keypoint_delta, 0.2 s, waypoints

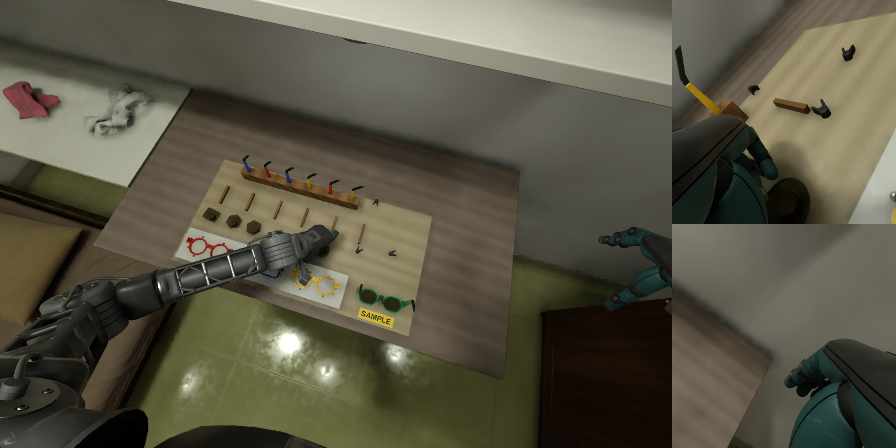R 477 480 99, 0 100 0, 30 0 96, 96, tips 15 -12 123, 21 106 124, 4 106 125, -13 107 122. L -42 804 229, 0 100 0, -72 0 -69, 31, tips 16 -15 108, 16 -79 108, 7 -44 74, -10 -40 66. Base. Head 17 69. Camera 821, 0 93 36, 100 0 0

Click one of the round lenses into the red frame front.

R500500500t500500500 L500500500504500504495500495t500496499i500505499m500500499r500500500
